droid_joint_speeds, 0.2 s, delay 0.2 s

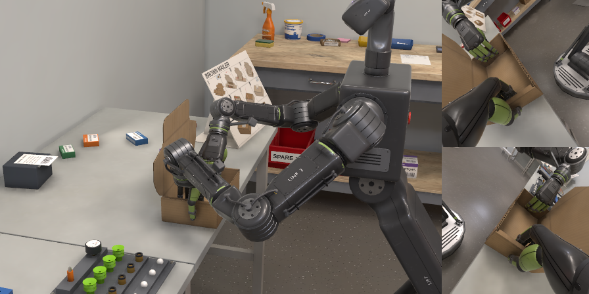R joints 46 31 -47 90 80 -79 -50, 471 -90 886, 0 0 -100, -1 100 0, 4, tips 16 36 124, 24 55 126, 5 56 125, -12 56 121, -27 78 109. L joints 45 34 -43 92 75 -88 -50, 467 156 883, 0 16 -99, -1 99 16, 5, tips 16 -39 122, 21 -59 125, 4 -60 124, -12 -60 121, -28 -58 109. Torso joints 450. Base. Camera -28 1659 1704, 25 -90 -36, -96 -27 1

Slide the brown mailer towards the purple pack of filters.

[0.01, -0.02, -0.01, -0.02, -0.01, 0.00, 0.01, 1.00, 0.000, 0.000, 0.000, 0.000, 0.000, 0.000, 0.000, 0.000, 0.000, 0.000, 0.000, 0.000, 0.000, 0.000, 0.000, 0.00, 0.01, 0.01, 0.00, 0.01, 0.00, -0.01, 1.00, -0.002, 0.002, 0.005, 0.000, 0.000, 0.000, 0.004, 0.007, 0.003, 0.002, 0.005, -0.003, 0.000, 0.000, 0.000, 0.000, 0.000, 0.000, 0.00]
